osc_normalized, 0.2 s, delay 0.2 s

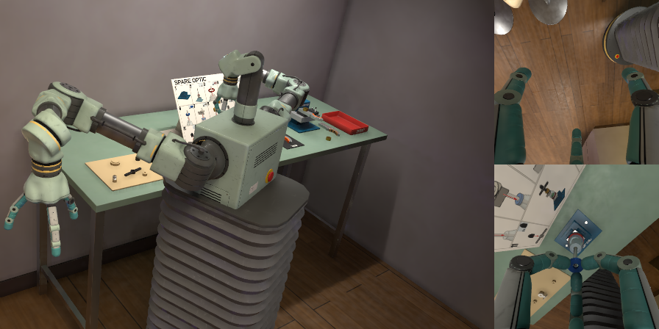R 362 -544 165, 0 0 -100, -98 21 0, 19, tips 0 -19 133, 14 8 133, -15 8 132. L 187 578 258, 0 0 -100, 0 -100 0, 142, tips 0 82 147, 71 -41 147, -71 -41 147. Base. Camera -564 1287 987, 35 -82 -45, -87 -46 18

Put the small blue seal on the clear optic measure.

[0.001, -0.002, -0.114, 0.000, 0.000, 0.000, 0.94, 0.000, 0.000, 0.000, 0.000, 0.000, 0.000, 0.000, 0.000, 0.000, 0.000, 0.000, 0.000, 0.000, 0.000, 0.000, -1.00, 0.000, 0.000, 0.000, 0.000, 0.000, 0.000, 0.000, 0.000, 0.000, 0.000, 0.000, 0.000]
